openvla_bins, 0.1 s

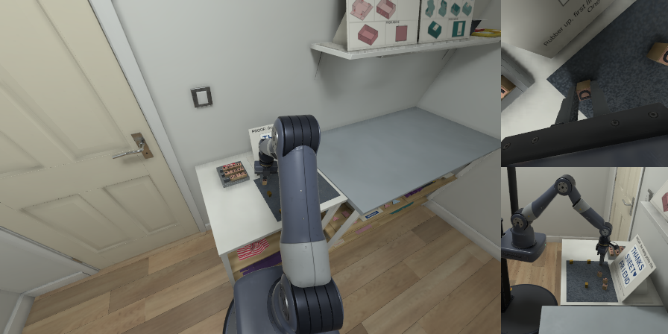R 75 69 885, 0 71 71, 100 -1 1, 21. Base. Camera 702, 0 -71 -70

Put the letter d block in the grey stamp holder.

124 119 119 129 122 122 0 128 128 128
